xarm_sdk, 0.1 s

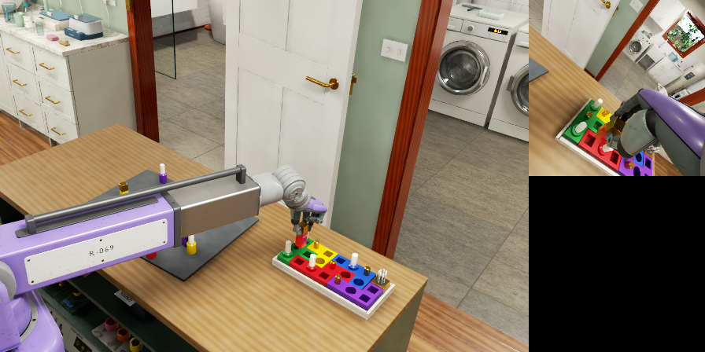R 805 -14 154, 0 0 -100, 98 21 0, 17, tips 15 32 122, 23 65 123, 6 64 122, -8 28 64, -17 31 57. Base. Camera 9 -794 982, 55 66 -52, 78 -62 5
arm.set_servo_cartesian([804.9, -14.0, 154.0, -179.9, 0.1, 102.4])
arm.set_gripper_position(159)
arm.move_thumb(15.1, 31.8, 121.7)
arm.move_index(23.4, 64.7, 122.5)
arm.move_middle(6.3, 63.9, 122.4)
arm.move_ring(-7.6, 28.4, 63.8)
arm.move_little(-17.3, 30.7, 56.6)
base.move(0.0, 0.0, 0.0)

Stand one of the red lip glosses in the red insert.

arm.set_servo_cartesian([805.0, -14.4, 151.0, -179.6, 0.1, 102.6])
arm.set_gripper_position(27)
arm.move_thumb(15.6, 45.0, 117.5)
arm.move_index(22.7, 58.5, 120.7)
arm.move_middle(6.0, 56.5, 119.4)
arm.move_ring(-7.7, 28.4, 62.6)
arm.move_little(-16.8, 30.7, 57.1)
base.move(0.0, -0.1, 0.0)
